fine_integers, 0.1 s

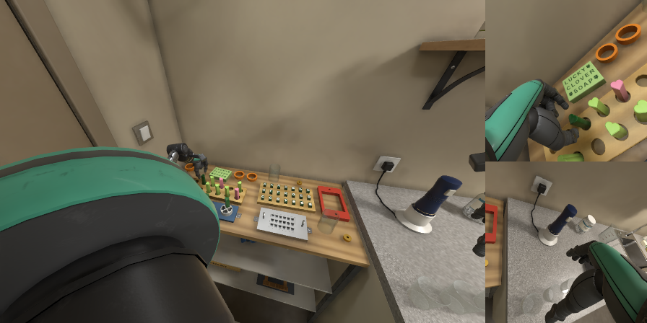R 562 -93 300, 0 0 -100, 100 0 0, 96, tips 15 -12 123, 21 106 124, 4 106 125, -13 107 122, -28 104 102. L 308 706 90, 0 1 -100, -87 -48 0, 23, tips 15 -20 124, 15 -73 126, 7 -44 74, -10 -40 66, -22 -39 59. Base. Head 51 34. Camera 59 69 612, 52 64 -57, 78 -63 -1
56154,-9259,30028,22215,22212,0,9600,1495,-1202,12307,2111,10564,12424,395,10633,12532,-1254,10668,12163,-2815,10436,10223,30754,70620,9038,-27026,15932,50,2316,1482,-2022,12439,1509,-7321,12557,666,-4355,7360,-1011,-4017,6600,-2174,-3911,5919,0,0,0,8876,5992

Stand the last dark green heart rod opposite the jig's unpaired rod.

56176,-9247,30010,22216,22214,-3,9600,1492,-1200,12307,2112,10562,12425,393,10631,12533,-1256,10666,12164,-2816,10434,10224,30907,70645,7900,-26887,16168,50,1578,1478,-2461,12439,1507,-6787,12556,665,-4359,7375,-1018,-4038,6565,-2101,-3901,5841,7,1,1,8862,5995
